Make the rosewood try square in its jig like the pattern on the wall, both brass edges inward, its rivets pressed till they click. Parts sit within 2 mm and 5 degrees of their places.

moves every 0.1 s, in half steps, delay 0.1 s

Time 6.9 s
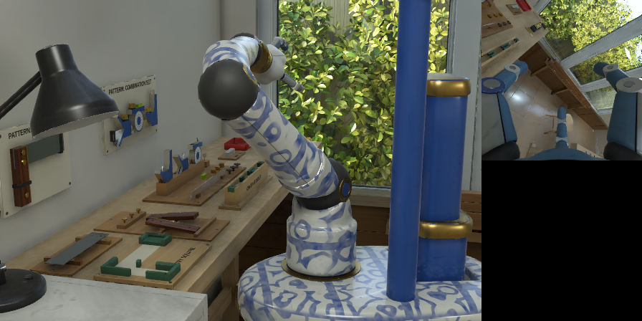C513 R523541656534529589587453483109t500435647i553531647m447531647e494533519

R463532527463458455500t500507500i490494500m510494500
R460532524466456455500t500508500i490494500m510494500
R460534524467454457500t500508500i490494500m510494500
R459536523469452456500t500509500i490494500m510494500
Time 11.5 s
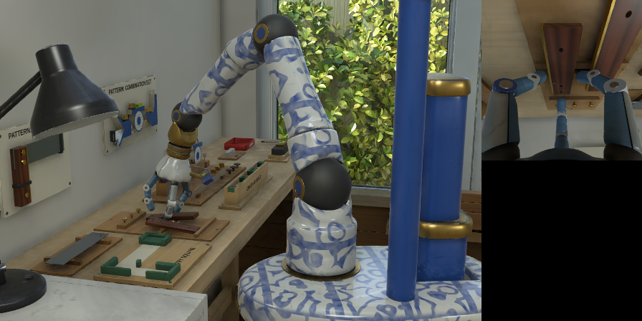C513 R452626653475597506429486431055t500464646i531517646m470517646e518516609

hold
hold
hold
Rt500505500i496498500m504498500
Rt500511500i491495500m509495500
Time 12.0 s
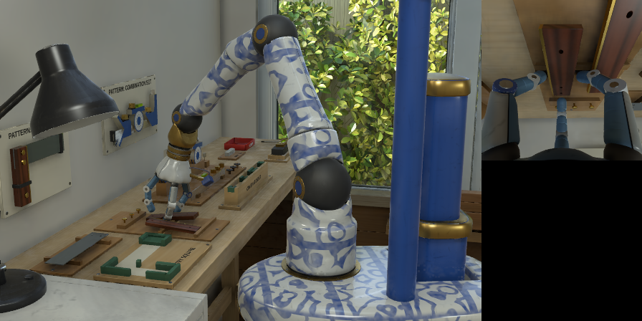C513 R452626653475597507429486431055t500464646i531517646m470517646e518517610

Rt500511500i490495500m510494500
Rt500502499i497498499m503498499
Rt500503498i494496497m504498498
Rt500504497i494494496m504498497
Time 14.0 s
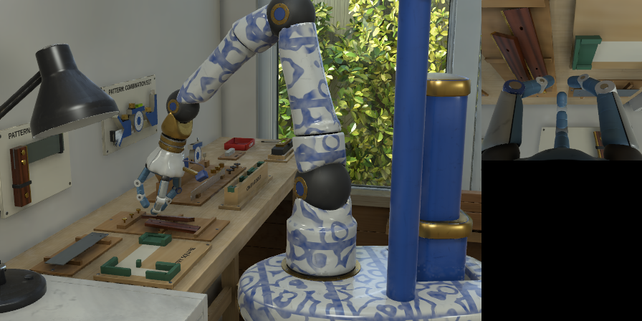C513 R449613619470595510429484431027t500477645i518510645m482510645e524505585

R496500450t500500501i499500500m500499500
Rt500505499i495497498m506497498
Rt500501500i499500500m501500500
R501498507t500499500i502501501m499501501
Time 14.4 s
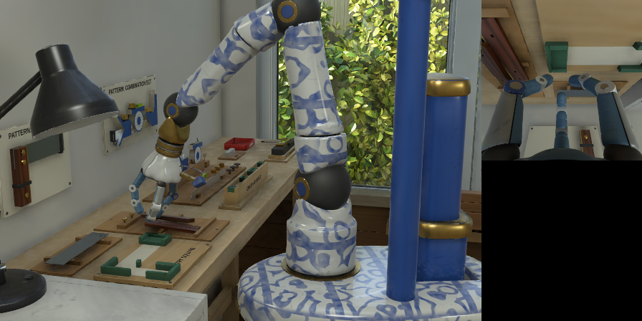C513 R448613609469594510429484431026t500477646i517510645m483510645e526503578

R502494520497502503500t500493501i507504502m493504502
R503494546494504505500t500489501i511506501m489506501
R507496577488508508500t500489500i511506500m488506500
R510502605482510510500m491505500
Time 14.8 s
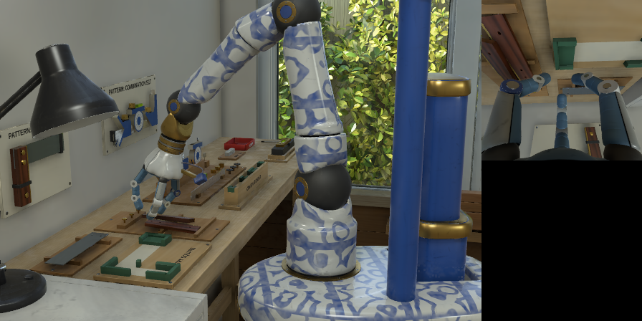C513 R448612615467594507429480433042t500469647i525514647m476514647e526504579

R512506628478510511500
R510512630478510511500
R508516615482510510500
R507518587488508508500
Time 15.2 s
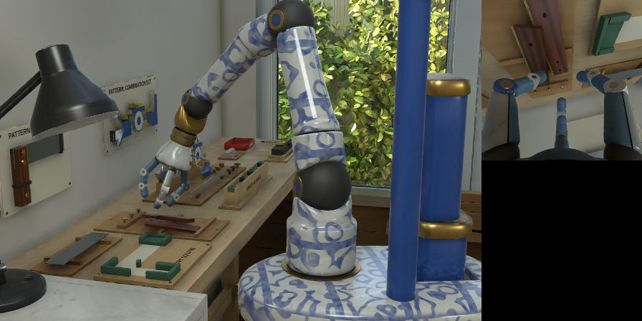C513 R450614640460591495426465443055t500464646i531518646m469518647e525509597

R505518554494504505500
R504516529497502503500
R502508511
R501502504
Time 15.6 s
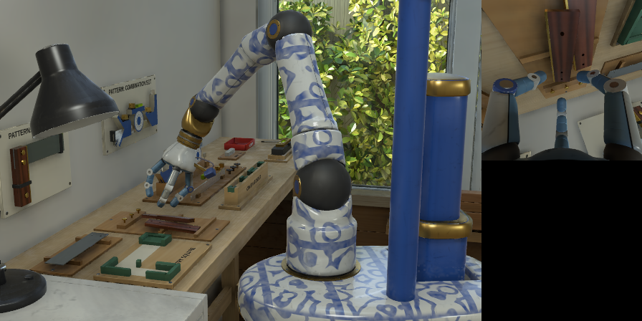C513 R451617650457590492426459447056t500464646i531518646m469518647e526514609

hold
hold
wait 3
R496506496502500496500
R495512491503500495500
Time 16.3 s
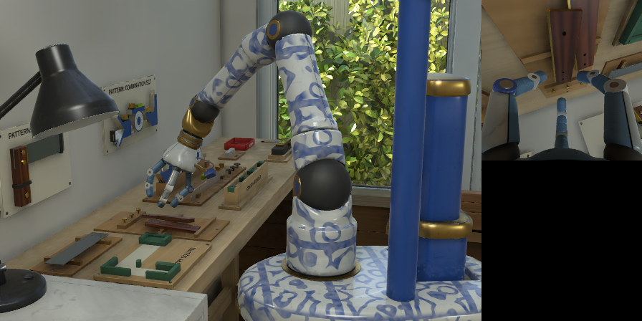C513 R451617651457590492426460447056t500464646i531518646m469518647e526514609

R494522487503498495500
R496526490503500495500
R496526493
R496520493
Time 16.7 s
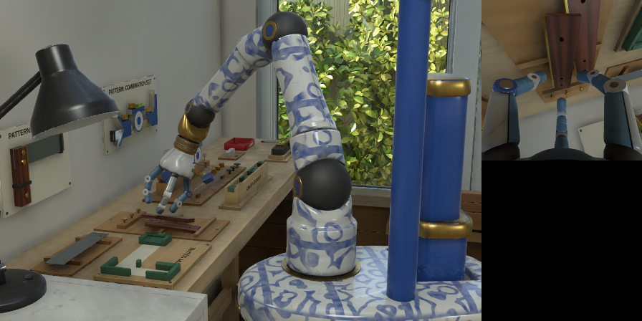C513 R450621649460592494424464446056t500464646i531518646m469518647e523515609

R499514496
R500510497
hold
R500502500
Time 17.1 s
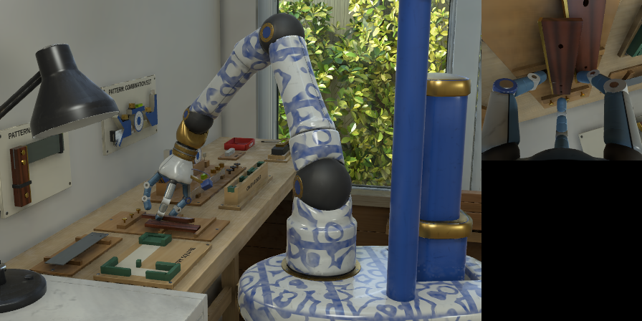C513 R449624648461592494424464446055t500464646i531518646m469518647e522516610

hold
hold
hold
Ri501500500
Rt500505500i496497500m505497500
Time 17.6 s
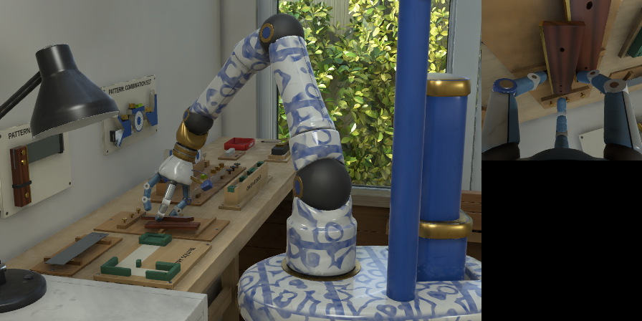C513 R449625648461592494424464446055t500464646i531518646m469518647e522516610

R501500499t500511500i491495500m510494500
R503500497t500512500i490494500m510494500
R506500498t500502500i497498500m504498499
Rt500503498i494495497m505497497
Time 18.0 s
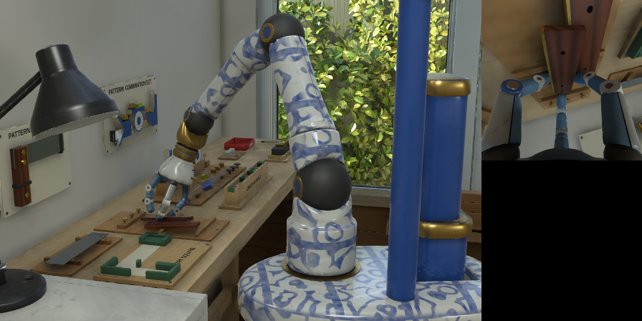C513 R450625648461592494424464446040t500472647i525516647m477513647e522516610

R501500499t500504497i494493496m505497497
Rt500508498i492493497m507496498
Rt500508498i494493498
R500500500
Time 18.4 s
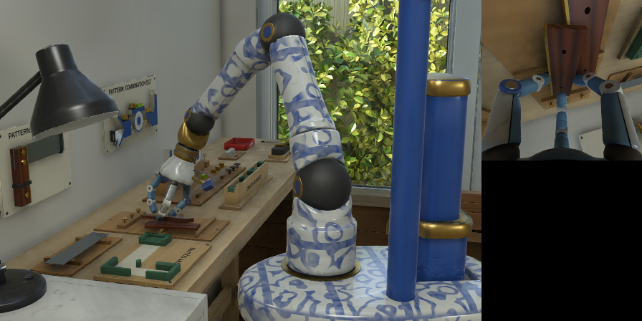C513 R450625647461592494424464446035t500472646i523516646m483510644e522516610

Ri494492498
Ri494491497
hold
R500498500
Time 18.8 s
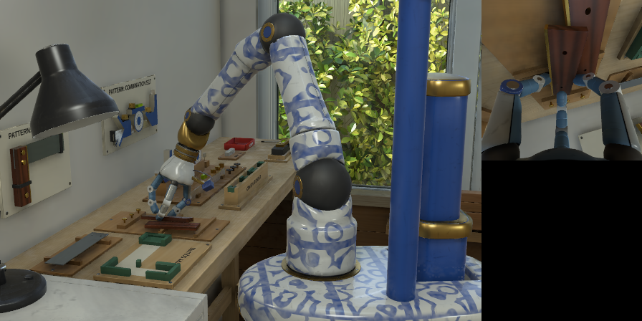C513 R450625647461592494424464446033t500472646i523516646m485509644e522516610

R500492500
R507488502504496499500
R520488504511492498500
R532492509520488496500i495490497
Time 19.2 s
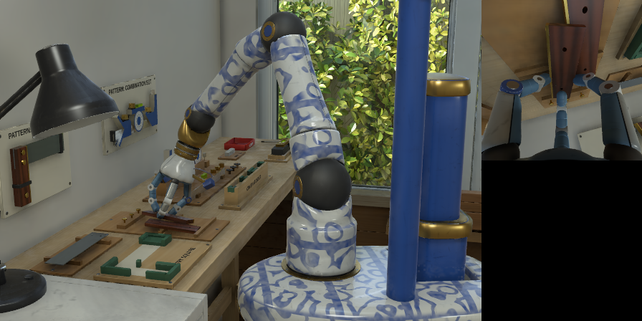C513 R451623648461592495425466444033t500472646i523516646m485509644e523515609

R545498511524484494500
R545502511524484494500
R540506510523486496500
R529510509517490498500
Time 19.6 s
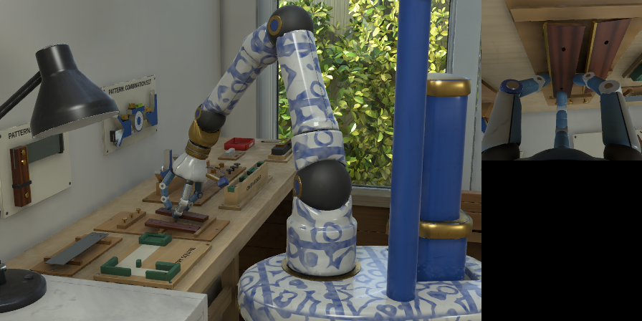C513 R460623650464593507431478431033t500472646i524515646m485509644e526512604

R518510505510494499500
R510510502
R503508500501500499500
R501506501
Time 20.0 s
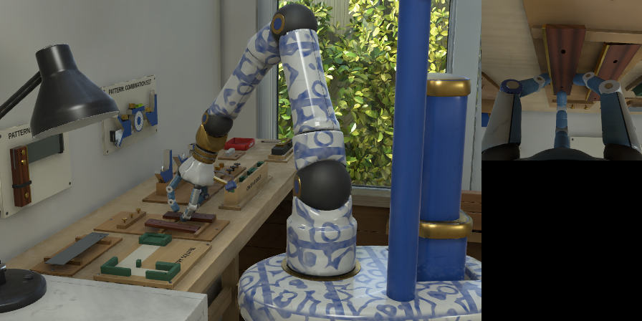C513 R463626651464593511433483427033t500472646i524515646m485509644e528511603

hold
R500502500
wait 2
Rt500503499i498495499
Rt500501500i500500501
Rt500499500i501500500m499501500
Rt500498500i502500500m498501500
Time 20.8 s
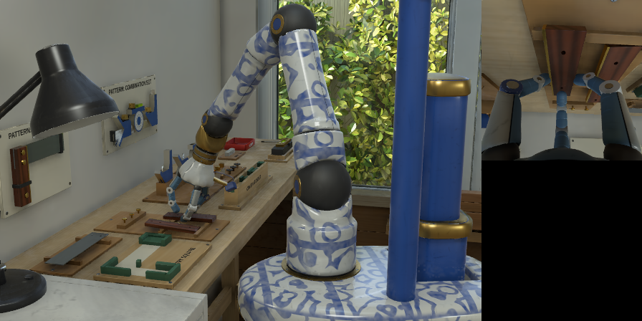C513 R463626651464593512433483427033t500472646i524516646m485509644e527511603

Rt500497500i502500499m497502500
Rt500497500i503501500m497502501
Rt500494500i506502500m490506502
Rt500496500i504501500m489506502
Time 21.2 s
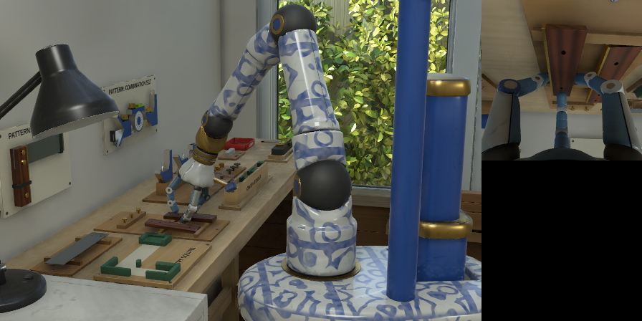C513 R463626651464593512433483427039t500469647i526517646m483510644e527511604

Rt500498500
Rm494503501
Rm497502501
R501500499499502499500
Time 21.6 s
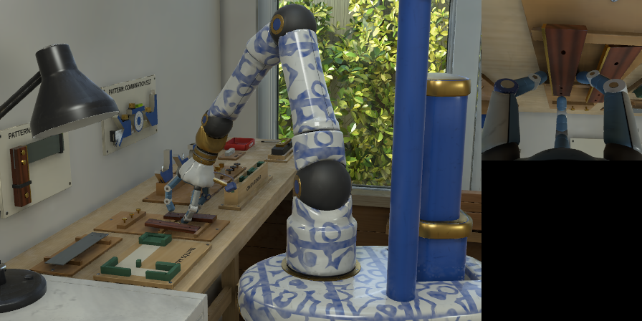C513 R463626651464593512433483427052t500465647i530518646m472516646e527511604

R504500499496502498500m499501500
R506498498496502498500
R506498498496502498500
hold
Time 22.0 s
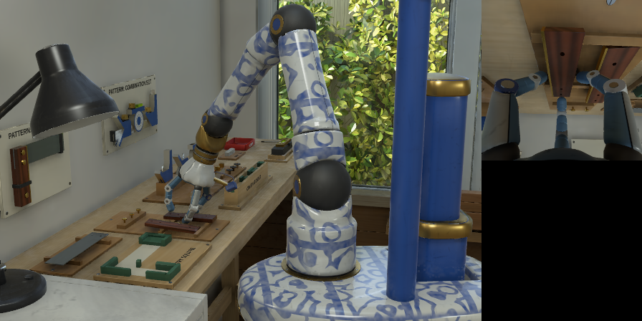C513 R464626651465593510432483429053t500465647i530518646m471517646e527511604

hold
hold
Rt500506500i496497500m504497500
Rt500511500i491494500m509495500
Rt500503499i497498499m503498499
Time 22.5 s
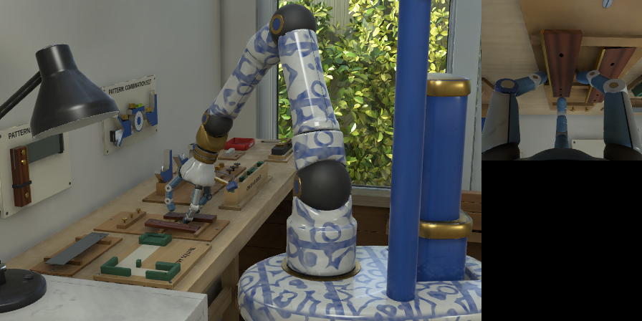C513 R464626651466594510432482429052t500466647i529517646m471517646e527511603

Rt500506498i492495498m508496498
Rt500505497m506496497
Rt500507498i493495498m506496498
Rt500507498i494494498m504497499
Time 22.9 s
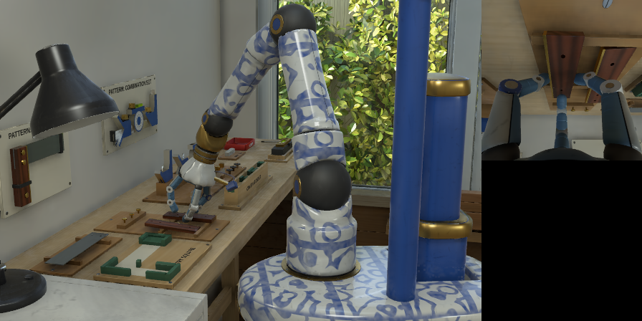C513 R464626651466594510432482429038t500471646i524515646m479512645e527511603

hold
Ri494492498
Ri494492497m501500500
hold
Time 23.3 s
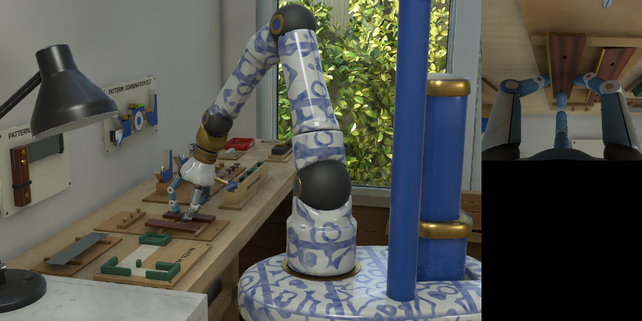C513 R464626651466594510432482429034t500472646i524516646m483509644e527511603

R500496500
R500488500
R498474491
R496458477i495491497
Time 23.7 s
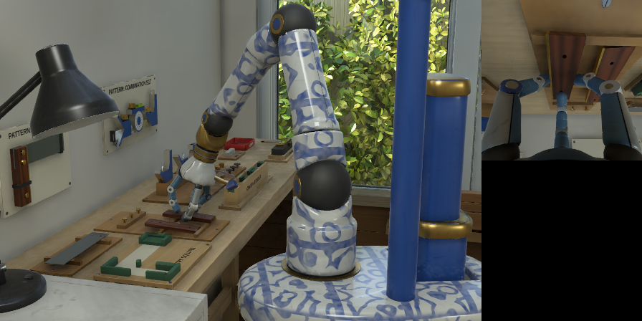C513 R464625651466594510432482429034t500472646i523516646m483510644e527511603

R488452447
R477458414500502500500
R472468386
R470478372
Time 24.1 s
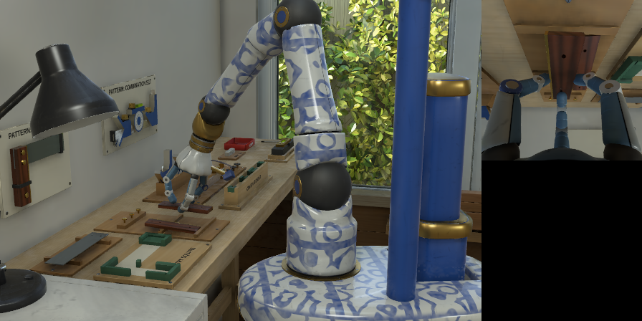C513 R462616641466593510431483430034t500472646i524515646m483510644e528506591

R468484368499500501500
R467490366
R466496365
R466502365
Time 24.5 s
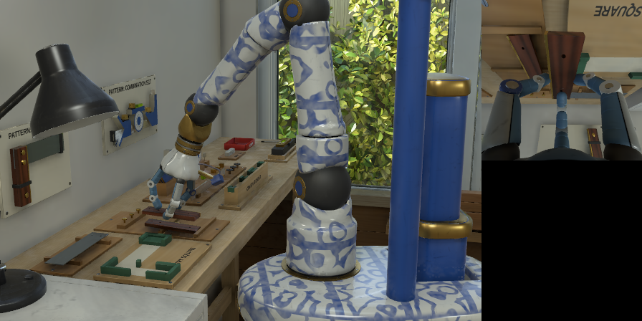C513 R456613614466593511431483430034t500472646i524515646m483510644e531503574

R467506366497500500500
R466512368i495491497
R468516379
R472522396
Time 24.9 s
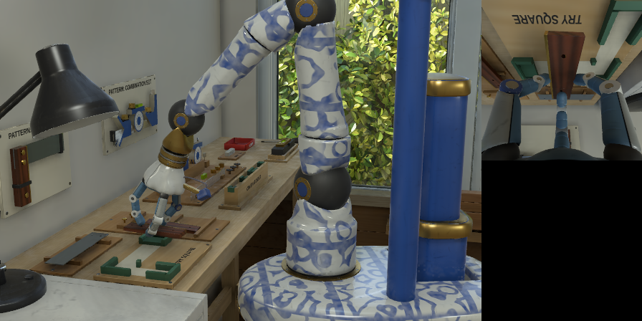C513 R450614586466593511430483431034t500472646i524515646m483510644e531502567

R479522422
R488522450e469506528
R493516474
R496508490
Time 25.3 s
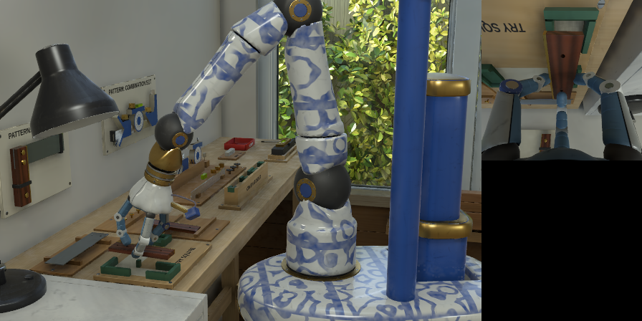C513 R446618570466593511430483430034t500472646i524515646m483510644e525503571

R498504494
hold
R500500500
hold
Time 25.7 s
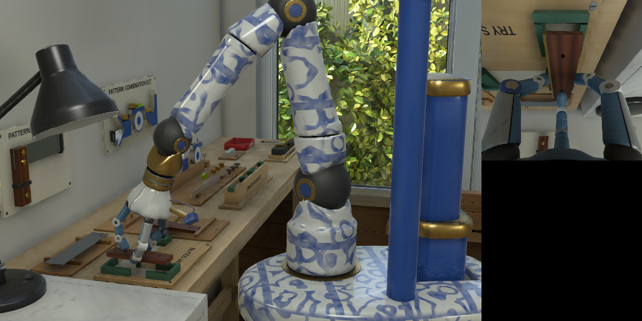C513 R446620568466593510430482430034t500472646i524515646m483510644e523503572

hold
hold
R501506501497500497500
R500512503498498494500
R500516503
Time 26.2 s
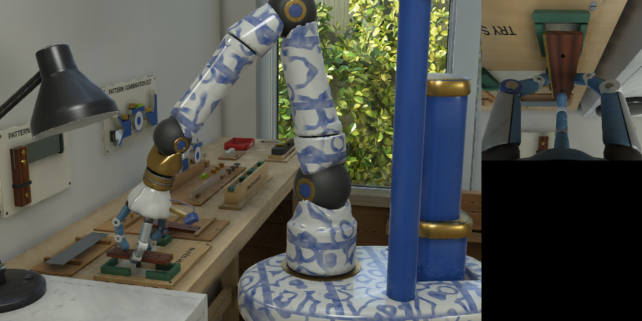C513 R446620568466594510430482431034t500472646i524515646m483510644e523504573

R500516500499498496500
R501516501
R501518501
R500518500
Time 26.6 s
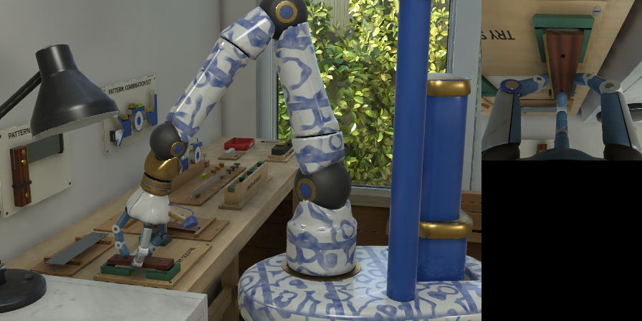C513 R446623568469595508431484430034t500472646i524515646m483510644e519505576

R500518500
R500514500
R500510500
Rt500505499
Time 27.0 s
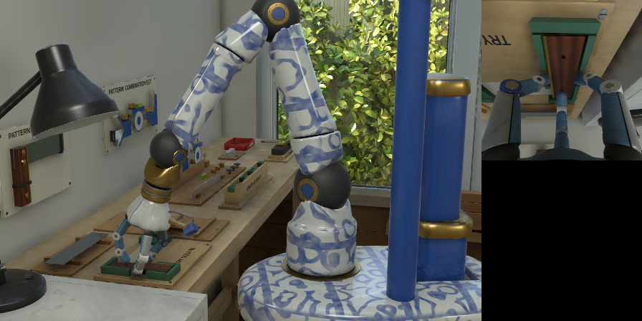C513 R446627568469595508431484430034t500473646i525515646m483510644e516506577

R500506500
hold
hold
Rt500502500i497495499
